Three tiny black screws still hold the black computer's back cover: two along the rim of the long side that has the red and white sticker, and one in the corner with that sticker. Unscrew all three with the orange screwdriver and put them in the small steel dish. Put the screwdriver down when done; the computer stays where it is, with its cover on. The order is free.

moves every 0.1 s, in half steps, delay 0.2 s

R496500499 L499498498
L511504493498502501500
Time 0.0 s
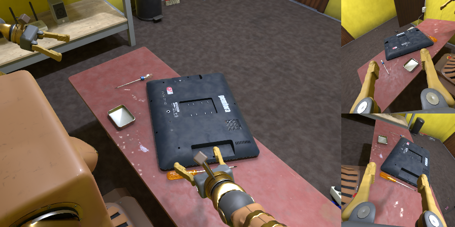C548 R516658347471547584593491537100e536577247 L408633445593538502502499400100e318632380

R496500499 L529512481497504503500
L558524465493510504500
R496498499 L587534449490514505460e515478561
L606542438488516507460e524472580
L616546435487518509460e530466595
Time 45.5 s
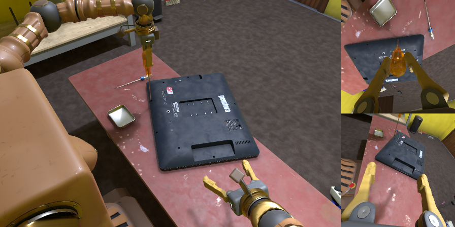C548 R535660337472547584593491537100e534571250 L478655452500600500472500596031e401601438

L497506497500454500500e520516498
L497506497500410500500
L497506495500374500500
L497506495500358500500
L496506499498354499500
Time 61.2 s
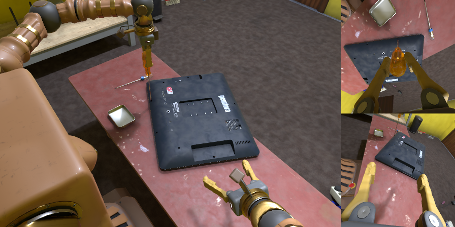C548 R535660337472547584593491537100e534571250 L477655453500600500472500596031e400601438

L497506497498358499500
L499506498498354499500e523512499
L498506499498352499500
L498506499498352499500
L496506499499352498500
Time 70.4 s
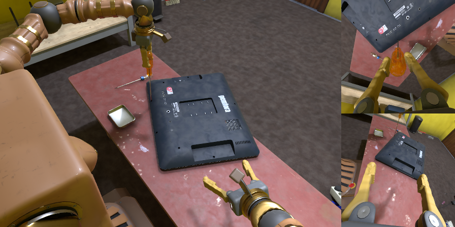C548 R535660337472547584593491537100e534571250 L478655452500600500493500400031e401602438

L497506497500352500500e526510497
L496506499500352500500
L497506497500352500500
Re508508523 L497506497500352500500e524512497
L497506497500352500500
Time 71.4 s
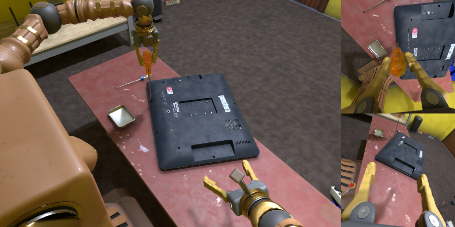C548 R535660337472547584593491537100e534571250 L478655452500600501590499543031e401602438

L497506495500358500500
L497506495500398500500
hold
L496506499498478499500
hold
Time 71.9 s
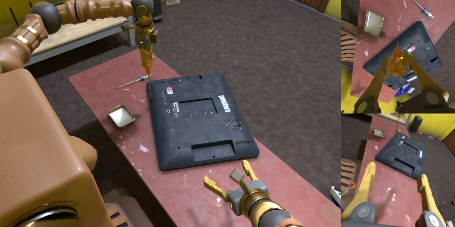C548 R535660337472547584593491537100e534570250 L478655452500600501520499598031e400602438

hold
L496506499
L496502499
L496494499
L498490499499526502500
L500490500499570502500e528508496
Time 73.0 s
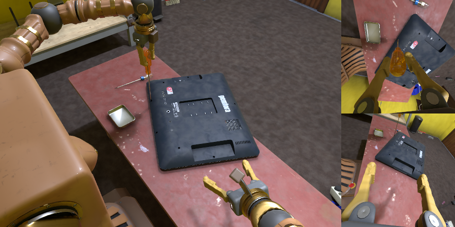C548 R535660337472547584593491537100e534570250 L477654453500600500561500580031e401602438

L495498496501646498500
L496498499500646500500e521510498
L499498498500648500500
L499498498500648500500
L498498499500648500500
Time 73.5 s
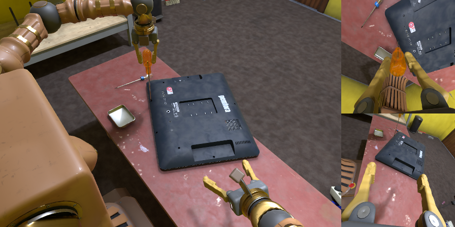C548 R535660337472547584593491537100e534570250 L477654452500600500599500489031e400602438

L499498498500646500500
L499496498500646500500e524508497
L499498498500646500500
L499498498500648500500
L496498499500648500500
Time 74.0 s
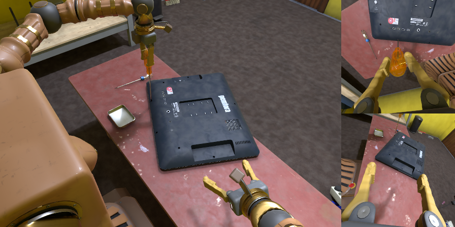C548 R535660337472547584593491537100e534570250 L478654452500600500540500408031e401602438

L499498498500648500500
L497496497500646500500e521510498
L499498498500646500500
L497498497500646500500
L496498499500646500500
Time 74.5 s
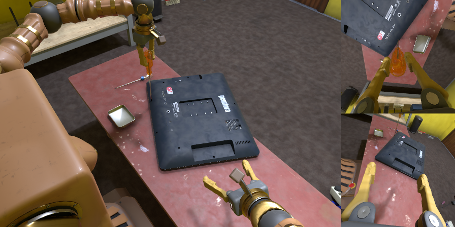C548 R535660337472547584593491537100e534570250 L478654452500600500441500419031e401602438

L499498498500648500500
L498498499500648500500
L498498499500648500500e524508497
L499496498500646500500
L497496497500646500500
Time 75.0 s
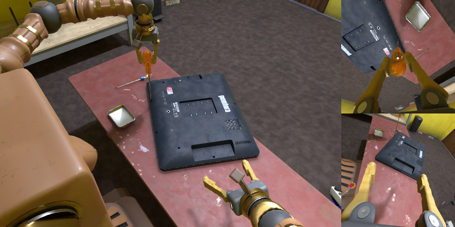C548 R535660337472547584593491537100e534570250 L478654452500600500401500511031e401601438

L497498497500646500500
L498498499500622500500
L498498499500578500500
hold
hold
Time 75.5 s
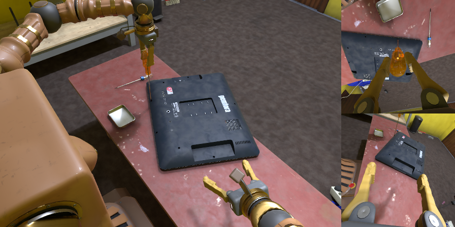C548 R535660337472547584593491537100e534570250 L477654452500600500457500590031e401601438

hold
hold
L499498498
L495500496501502498500
L495506496
L495510496
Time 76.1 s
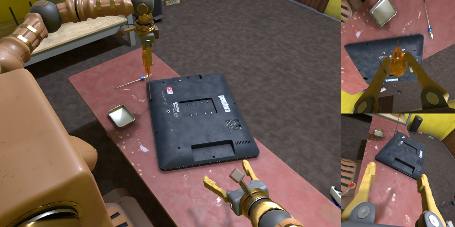C548 R535660337472547584593491537100e534570250 L478654452500600500472500596031e401601438

L499510498500500500500
L499504496500492500500
L499504496500454500500e528514498
L496504499498408499500
L498504499498374499500
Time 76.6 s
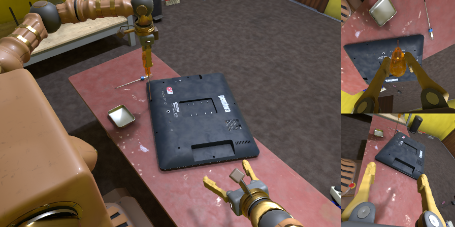C548 R535660337472547584593491537100e534570250 L477655452500600501470500595031e400601438

L498504499498358499500
L499504496500354500500e526510497
L499504496500352500500
L499504498500350500500
L496506499499350498500
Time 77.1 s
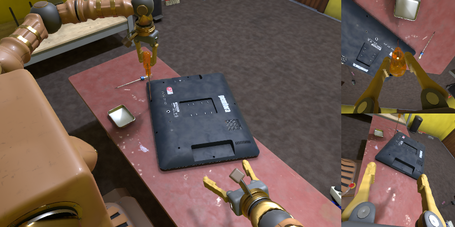C548 R535660337472547584593491537100e534571250 L477655452500600500407500538031e401602438

L496506499499350498500e521512498
L497506497501352498500
L501506498500352500500
L499506498500352500500
L500506500500352500500e523512499
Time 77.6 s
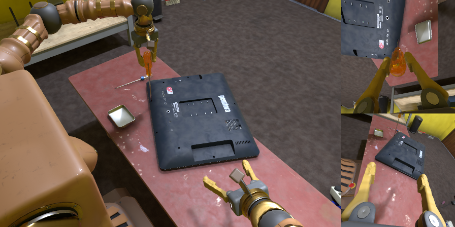C548 R535660337472547584593491537100e534571250 L477655452500600500421500439031e401602438

L494506498501352498500
L494506498501350498500
L496506499500350500500
Re508508523 L496506499500350500500e524512497
L500506500499352502500
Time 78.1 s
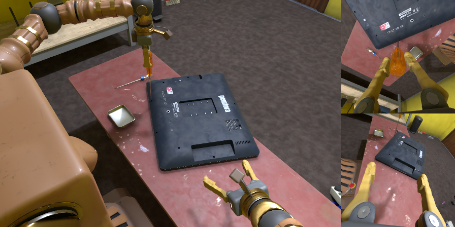C548 R535660337471547584593491537100e534571250 L478655452501600500503500400031e400602438

L497506497500352500500
L497506497500352500500
L495506496500352500500
Re508508523 L494506500498352499500e524512497
L494506498498352499500
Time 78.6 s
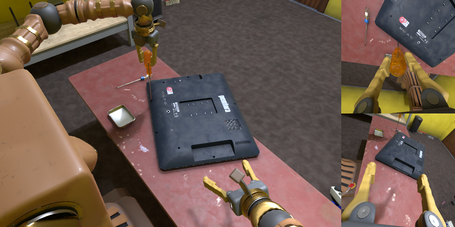C548 R535660337472547584593491537100e534570250 L478655452501600500592500462031e401602438

L498506499498350501500
L501506496499350502500
L501506496499352502500e529510494
L497506495500352500500
L496506501498360499500
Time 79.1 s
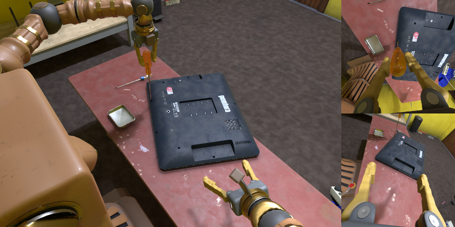C548 R535660337472547584593491537100e534570250 L478655452500600500579500561031e401602438

L496506501498398499500
L496506501498442499500
hold
L495506496
hold
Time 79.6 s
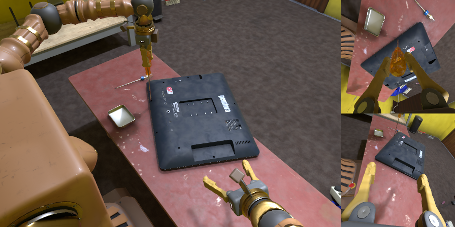C548 R535660337472547584593491537100e534570250 L478655452501600500517500599031e401603438

hold
hold
L496498499
L499492498499508502500
L499490498499546502500
Re508508523 L498490499500590500500e528508496
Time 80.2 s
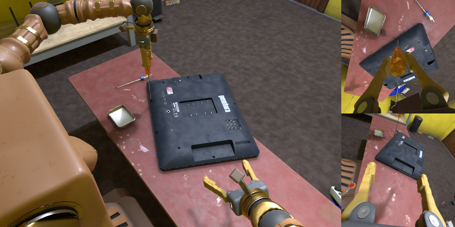C548 R535660337472547584593491537100e534570250 L477655452501600500515500599031e400602438

L498494499500626500500e524510497
L498498499500640500500
L499498496502646501500
L497498495502646499500
L496496499501646498500
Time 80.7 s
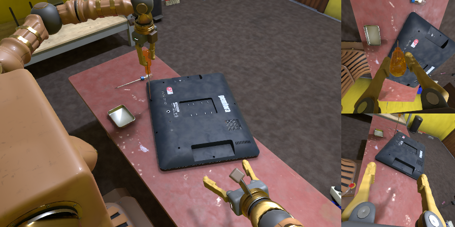C548 R535660337472547584593491537100e534570250 L477654452500600500568500573031e401603438

L498498499500646500500e523508499
L498498499500646500500
L499498498500648500500
L499498498500648500500
L499498498500648500500
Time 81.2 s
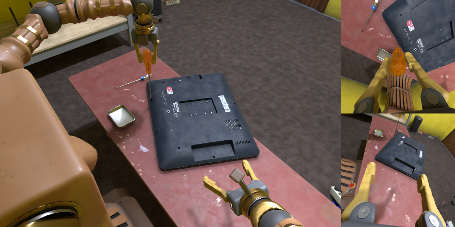C548 R535660337471547584593491537100e534570250 L478654452500600500598500478031e401602438

L498498499500646500500e524508497
L498498499500646500500
L499496498500646500500
L499498498500648500500
L499496498500648500500
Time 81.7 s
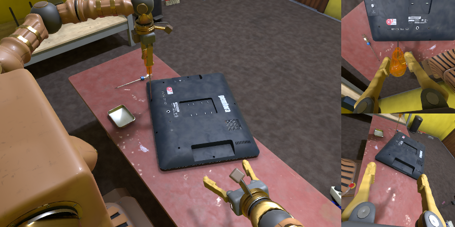C548 R535660337472547584593491537100e534570250 L478654452500600500530500405031e401602438

L497498497500648500500e520510498
L499498498500646500500
L497498497500646500500
L496498499500646500500
L497498497500646500500
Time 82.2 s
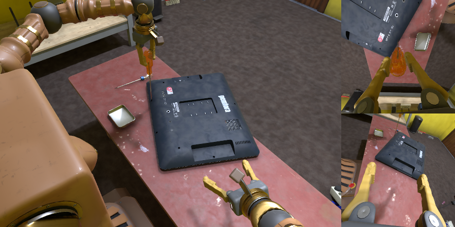C548 R535660337471547584593491537100e534570250 L478654452500600500433500426031e401602438

L497498497500648500500e521510498
L499498498500648500500
L499498498500648500500
L498498499500646500500
L498498499500646500500
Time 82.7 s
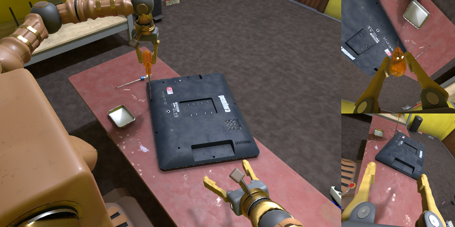C548 R535660337472547584593491537100e534570250 L478654452500600500402500521031e401602438

L498496499500640500500
L499496498500600500500
L495496496501556498500
hold
hold
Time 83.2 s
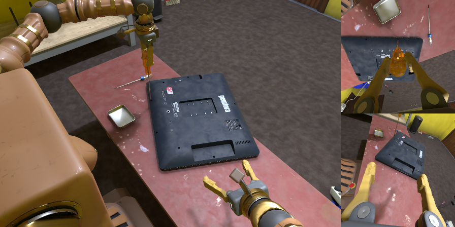C548 R535660337472547584593491537100e534570250 L478654452500600500463500593031e401601438

L499498498500502500500
hold
hold
hold
L500498500
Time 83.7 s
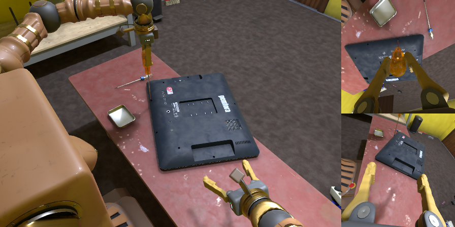C548 R535660337472547584593491537100e534570250 L477654452500600500472500596031e400601438

L500500500
L500506500e526516497
L498510499
L497510497
L497504495500492500500
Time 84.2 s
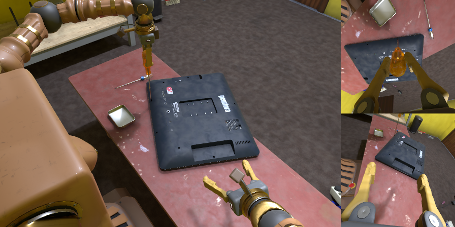C548 R535660337472547584593491537100e534570250 L478654453500600500472500596031e401601438

L495504494500454500500
L495504494500408500500
L494504498498374499500
L497504497498358499500e523510499
L497504497498354499500
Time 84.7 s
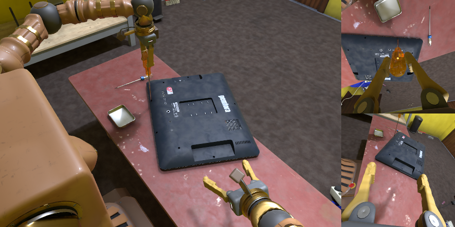C548 R535660337472547584593491537100e534570250 L478655452500600501445499584031e401602438

L497504497498352499500
L498504499498352499500
L498504499498352499500e523512499
L501504498500352500500
L499504498500352500500
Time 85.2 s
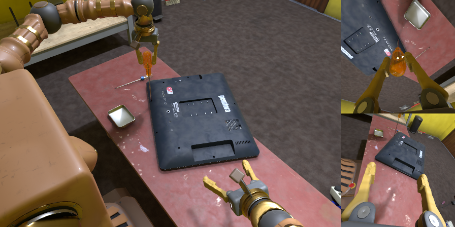C548 R535660337472547584593491537100e534570250 L477655452500600500400500497031e401602438

L497506497501350498500
L497506497501350498500e519510499
L494506498501352498500
L498506499500352500500
L496506499500352500500e521512498
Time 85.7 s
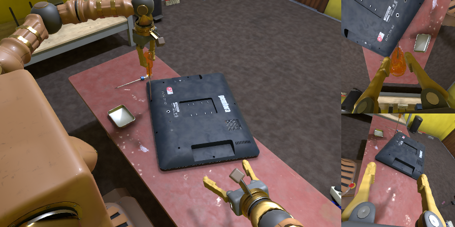C548 R535660337472547584593491537100e534570250 L478655452500600500453500412031e401602438

L496506499500352500500
L496506499500352500500
L496506499500352500500
L497506497500350500500e523510499
L495506496500350500500
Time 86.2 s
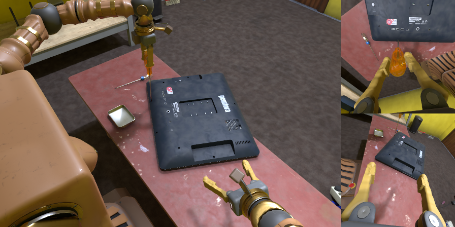C548 R535660337472547584593491537100e534571250 L478655452501600500552500415031e401603438

L497506497500352500500
Re510508524 L496506499498352499500e524512497
L496506499498352499500
L496506499498352499500
L496506499498352499500
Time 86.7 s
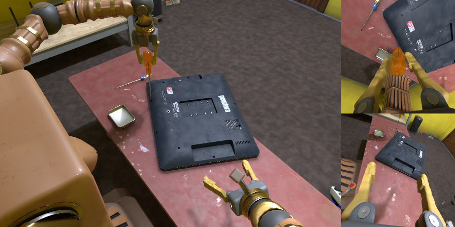C548 R535660337471547584593491537100e534570250 L478655452500600501600500503031e401603438

L497506497498352499500e522510496
L496506499498350499500
L497506495500358500500
L497506495500398500500
L497506495500442500500
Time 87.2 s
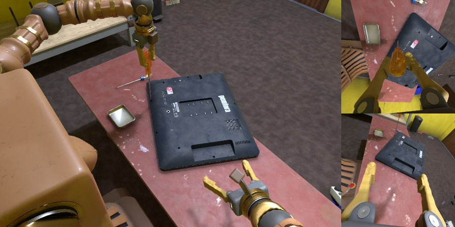C548 R535660337472547584593491537100e534570250 L477655452501600500548499588031e400603438

hold
hold
hold
hold
L496498499
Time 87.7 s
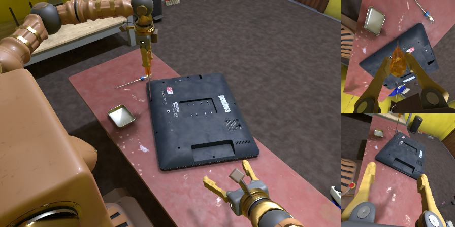C548 R535660337472547584593491537100e534570250 L478655452501600501515499599031e400603438

L498492501498508501500
L498490501498546501500e526508497
L496490499500592500500e526508497
L498494499500626500500e524508497
L499498496502640501500
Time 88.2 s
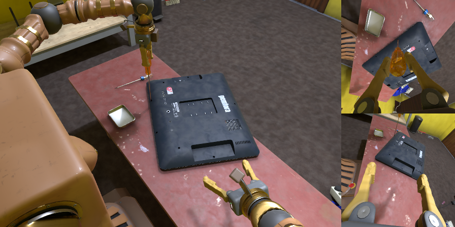C548 R535660337472547584593491537100e534570250 L478654452500600500527500596031e401602438

L498498499500644500500
L498498499500646500500
Re508508523 L494496498501646498500e522508496
L496498499501648498500
L495498496501648498500
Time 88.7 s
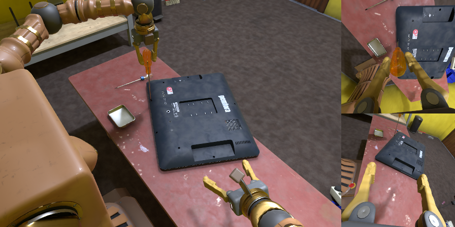C548 R535660337472547584593491537100e534570250 L477654453500600500595500530031e401602438

L499498498500648500500
L499498498500646500500
L500498500500646500500e526506497
L498498499500646500500
L498498499500648500500
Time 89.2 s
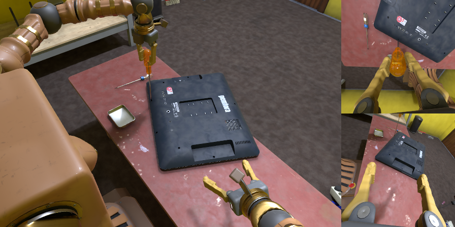C548 R535660337472547584593491537100e534570250 L477654452500600500574500432031e400602438

L500498494502648501500
L499496498500648500500e524508497
L499498498500646500500
L497498497500646500500
L499498498500646500500
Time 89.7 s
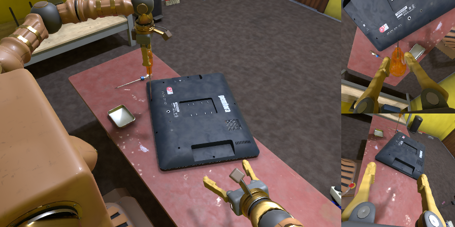C548 R535660337472547584593491537100e534570250 L478653452500600500478500402031e401602438

L499496498500648500500
L496498499500648500500e521508498
L497498497500646500500
L497498497500646500500
L498498499500646500500
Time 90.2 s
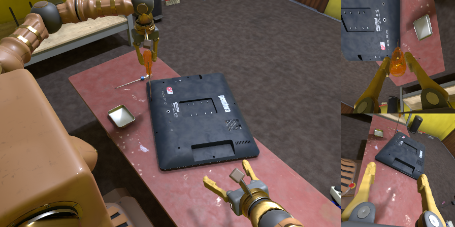C548 R535660337471547584593491537100e534570250 L478654452500600500405500470031e401602438

L498498499500648500500
L498498499500648500500e524508497
L499498498500648500500
L499496498500640500500
L497498497500600500500
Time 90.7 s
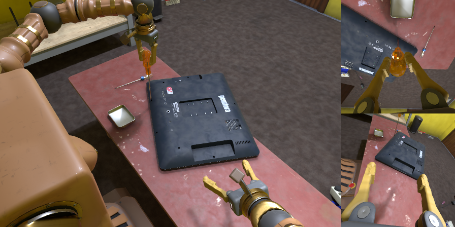C548 R535660337472547584593491537100e534570250 L478654452500600500426500567031e401602438

hold
L498498499500520500500
hold
hold
hold
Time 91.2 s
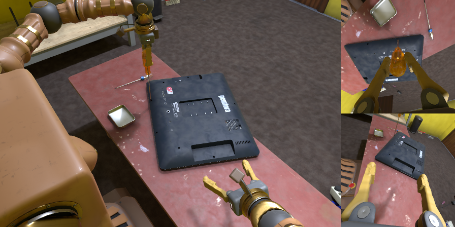C548 R535660337472547584593491537100e534570250 L478654453500600500471500596031e401602438

hold
L497500497501500498500
L497506497
L495510496
hold
L497504497500494500500
L497504495500454500500
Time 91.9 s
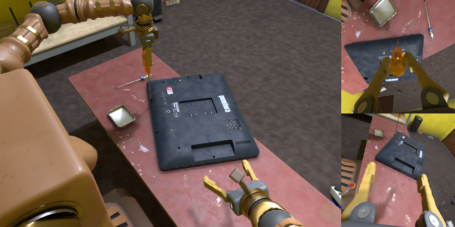C548 R535660337472547584593491537100e534570250 L477654452500600500472500596031e400602438

L497504495500410500500e526512497
L497504495500374500500
L497504497498358499500
L499504498498354499500
L499504498498352499500e526510497
